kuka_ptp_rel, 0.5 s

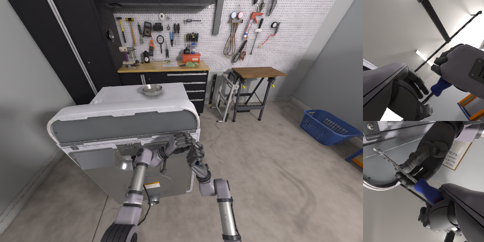R joints 17 -6 87 152 -57 99, 571 -85 986, 31 -32 89, 15 95 28, 0, tips 23 62 110, 22 42 65, 5 41 64, -11 36 61, -27 36 54. L joints 41 -4 59 120 -74 -89, 629 -50 915, 19 -98 -4, -1 4 -100, 20, tips 15 -30 124, 22 -64 125, 5 -64 125, -12 -65 122, -32 -65 109. Torso joints 262. Base. Head 0 40. Camera 245 0 1385, 77 0 -64, 0 -100 0

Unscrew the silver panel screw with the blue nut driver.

R: PTP_REL {A1 1.51, A2 -0.19, A3 -1.71, A4 0.00, A5 -0.09, A6 -0.31}
L: PTP_REL {A1 1.49, A2 0.13, A3 -2.80, A4 0.50, A5 -0.65, A6 -1.19}
L: GRIP(19.8)
